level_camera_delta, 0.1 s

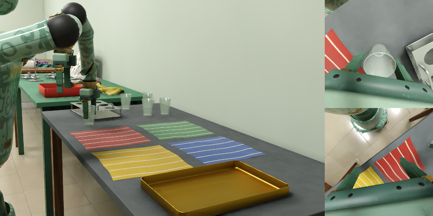R -347 182 1235, 0 100 0, -6 0 100, 110. L -319 347 1542, 0 100 1, 19 -1 98, 76. Base. Camera 400, 1 20 98, 100 -3 0

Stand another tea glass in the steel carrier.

R500500500 L500501501500500500497 B500500500
